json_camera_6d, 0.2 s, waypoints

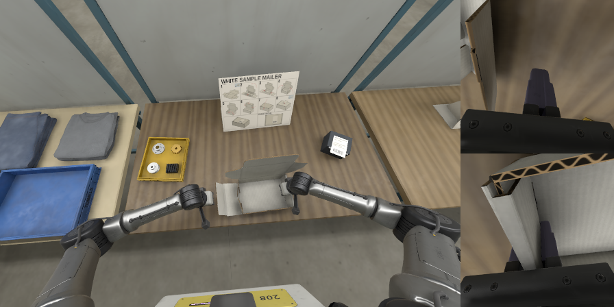R 282 190 774, 0 40 92, -99 12 -5, 13. L -105 222 712, 21 37 91, -97 20 14, 0. Base. Head -4 66. Camera 815, 0 -41 -91
{"right": {"position": [0.282, 0.190, 0.774], "rotation": [0.129, 0.908, -0.399, -0.992, 0.118, -0.053], "gripper": 0.013}, "left": {"position": [-0.105, 0.222, 0.712], "rotation": [0.134, 0.907, -0.400, -0.969, 0.204, 0.136], "gripper": 0.000}, "base": [0.000, 0.000, 0.000], "head": [-0.071, 1.152]}

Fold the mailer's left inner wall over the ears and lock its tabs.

{"right": {"position": [0.283, 0.194, 0.779], "rotation": [0.135, 0.905, -0.403, -0.991, 0.123, -0.056], "gripper": 0.013}, "left": {"position": [-0.105, 0.222, 0.711], "rotation": [0.134, 0.906, -0.401, -0.970, 0.204, 0.136], "gripper": 0.000}, "base": [0.000, 0.000, 0.000], "head": [-0.070, 1.152]}
